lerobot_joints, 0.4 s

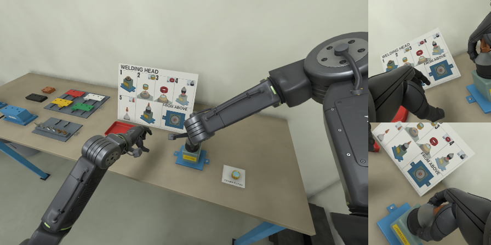R joints 111 22 -132 115 54 -61 116, 501 -80 124, -1 0 -100, 99 -14 -1, 45, tips 12 11 104, 20 69 105, 4 69 105, -8 33 52, -18 33 46. L joints 17 27 -24 124 25 -68 35, 505 89 141, 20 -37 -91, -95 16 -28, 37, tips 13 -5 105, 12 -73 106, 5 -37 63, -9 -34 56, -18 -33 50. Torso joints 791. Base. Head -6 45. Camera 135 -9 604, 70 -7 -71, -11 -99 0
{"right_j1.pos": 111.4, "right_j2.pos": 21.9, "right_j3.pos": -132.0, "right_j4.pos": 115.4, "right_j5.pos": 53.6, "right_j6.pos": -61.5, "right_j7.pos": 115.8, "right_grip.pos": 56, "right_thumb_x.pos": 11.9, "right_thumb_y.pos": 11.3, "right_thumb_z.pos": 104.4, "right_index_x.pos": 19.7, "right_index_y.pos": 68.9, "right_index_z.pos": 105.2, "right_middle_x.pos": 4.0, "right_middle_y.pos": 69.0, "right_middle_z.pos": 105.0, "right_ring_x.pos": -8.3, "right_ring_y.pos": 33.3, "right_ring_z.pos": 51.6, "right_little_x.pos": -17.9, "right_little_y.pos": 33.3, "right_little_z.pos": 46.3, "left_j1.pos": 16.6, "left_j2.pos": 27.0, "left_j3.pos": -24.5, "left_j4.pos": 124.3, "left_j5.pos": 25.2, "left_j6.pos": -68.3, "left_j7.pos": 34.9, "left_grip.pos": 46, "left_thumb_x.pos": 12.8, "left_thumb_y.pos": -4.9, "left_thumb_z.pos": 104.7, "left_index_x.pos": 12.5, "left_index_y.pos": -73.3, "left_index_z.pos": 105.7, "left_middle_x.pos": 5.1, "left_middle_y.pos": -36.6, "left_middle_z.pos": 62.5, "left_ring_x.pos": -8.6, "left_ring_y.pos": -33.6, "left_ring_z.pos": 55.8, "left_little_x.pos": -18.2, "left_little_y.pos": -32.6, "left_little_z.pos": 50.1, "t1.pos": 791.4, "forward.pos": 0.0, "left.pos": 0.0, "turn_left.pos": 0.0, "pan.pos": -6.0, "tilt.pos": 45.1}

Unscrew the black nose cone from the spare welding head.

{"right_j1.pos": 108.6, "right_j2.pos": 36.8, "right_j3.pos": -130.6, "right_j4.pos": 112.3, "right_j5.pos": 60.6, "right_j6.pos": -27.8, "right_j7.pos": 50.7, "right_grip.pos": 37, "right_thumb_x.pos": 13.5, "right_thumb_y.pos": 29.9, "right_thumb_z.pos": 101.4, "right_index_x.pos": 19.0, "right_index_y.pos": 60.3, "right_index_z.pos": 104.4, "right_middle_x.pos": 4.8, "right_middle_y.pos": 58.9, "right_middle_z.pos": 103.2, "right_ring_x.pos": -8.3, "right_ring_y.pos": 33.3, "right_ring_z.pos": 49.9, "right_little_x.pos": -17.9, "right_little_y.pos": 34.3, "right_little_z.pos": 44.0, "left_j1.pos": 16.6, "left_j2.pos": 27.0, "left_j3.pos": -24.4, "left_j4.pos": 124.3, "left_j5.pos": 25.2, "left_j6.pos": -68.4, "left_j7.pos": 34.9, "left_grip.pos": 46, "left_thumb_x.pos": 12.9, "left_thumb_y.pos": -5.0, "left_thumb_z.pos": 104.7, "left_index_x.pos": 12.1, "left_index_y.pos": -73.2, "left_index_z.pos": 105.5, "left_middle_x.pos": 5.1, "left_middle_y.pos": -37.0, "left_middle_z.pos": 62.8, "left_ring_x.pos": -8.7, "left_ring_y.pos": -34.0, "left_ring_z.pos": 55.6, "left_little_x.pos": -17.8, "left_little_y.pos": -32.6, "left_little_z.pos": 49.8, "t1.pos": 791.3, "forward.pos": 0.1, "left.pos": 0.0, "turn_left.pos": 0.0, "pan.pos": -6.0, "tilt.pos": 45.1}
